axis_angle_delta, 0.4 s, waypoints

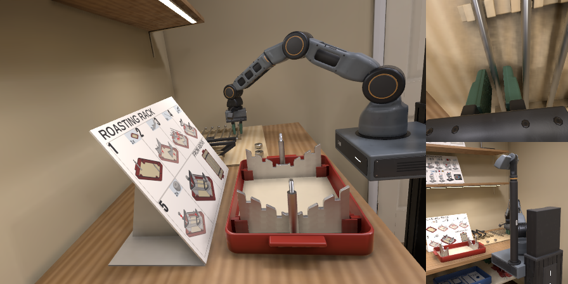R 566 -269 29, 0 0 -100, 100 1 0, 20. Base. Camera 486 909 332, 17 -95 -28, -98 -13 -14

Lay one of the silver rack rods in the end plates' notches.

position: 0.0 0.0 -0.4; rotation: -0.48 -0.87 -0.08 0.1; gripper: 0.0
base: 0.0 0.0 0.0
